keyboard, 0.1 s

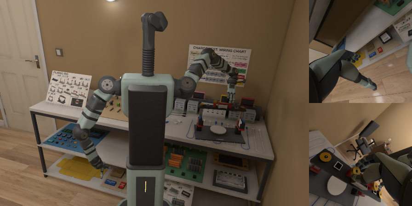R 549 577 1391, 0 100 0, -29 1 -96, 24, tips 13 21 105, 21 56 105, 5 58 106, -8 35 47. L -332 1092 1231, 2 100 1, 3 1 -100, 81, tips 13 10 103, 18 -89 104, 3 -90 105, -11 -90 102. Base. Camera 1620, 1 40 92, 100 -3 0

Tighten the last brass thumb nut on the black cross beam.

R> a1 q13 z4 thumb 0 -2 0 index 0 2 0 middle 0 2 0
